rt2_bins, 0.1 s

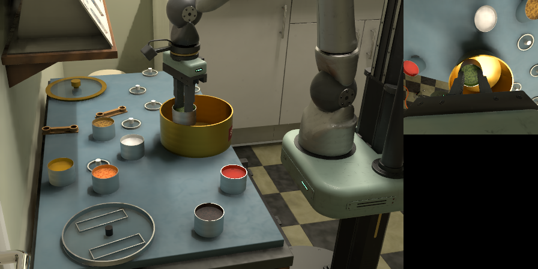R 439 46 955, 0 0 -100, 39 -92 0, 28. Base. Camera 638 1080 1452, -20 -86 -48, -98 22 2

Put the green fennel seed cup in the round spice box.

0 128 128 121 128 128 128 182 128 128 128
